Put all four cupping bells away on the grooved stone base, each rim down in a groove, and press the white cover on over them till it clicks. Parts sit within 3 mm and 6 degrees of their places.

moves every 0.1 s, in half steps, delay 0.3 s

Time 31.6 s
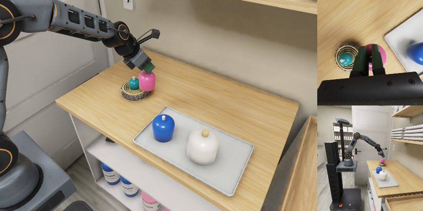C542 R487619432551581530551500414010e414543357

R490500518
R478502537
R463506558
R455508570
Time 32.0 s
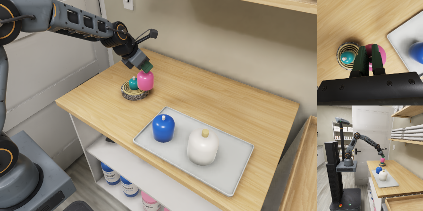C542 R487619432551581530550500414010e414543358

R457510570
R462512562
R469522547
R477536533
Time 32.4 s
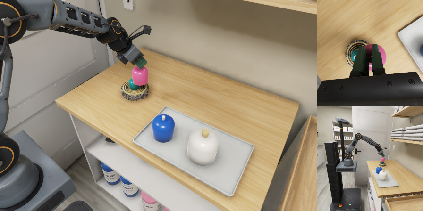C542 R479621446551581529550500414010e413547366

R490548518
R498554506
R501550498
R499536497
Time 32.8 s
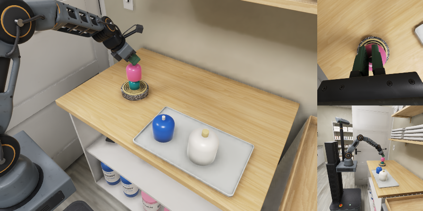C542 R473627455551581530550500414010e413551372

R498518499
R500506500
hold
hold
